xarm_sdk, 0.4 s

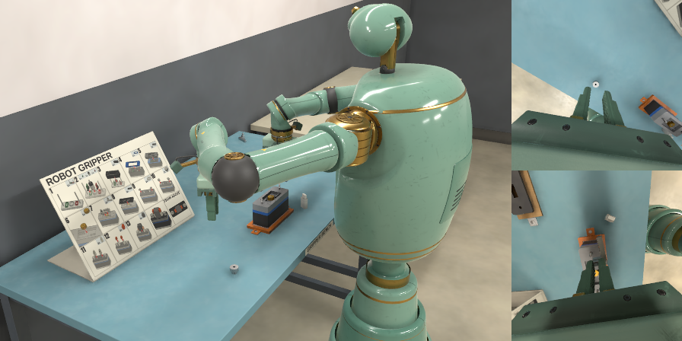R 374 -38 143, 0 -2 -100, -99 -11 0, 9. L 364 340 186, 1 0 -100, 41 -91 0, 23. Base. Camera -373 1303 845, 49 -77 -41, -85 -53 -2
right.set_servo_cartesian([373.6, -38.3, 143.4, 179.7, -1.3, -83.6])
right.set_gripper_position(69)
left.set_servo_cartesian([364.3, 340.2, 186.5, 179.9, -0.3, 24.0])
left.set_gripper_position(176)
base.move(0.0, 0.0, 0.0)

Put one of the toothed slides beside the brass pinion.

right.set_servo_cartesian([383.0, 30.2, 137.7, 180.2, -0.5, -87.8])
right.set_gripper_position(2)
left.set_servo_cartesian([364.2, 340.2, 186.6, 179.9, -0.3, 24.1])
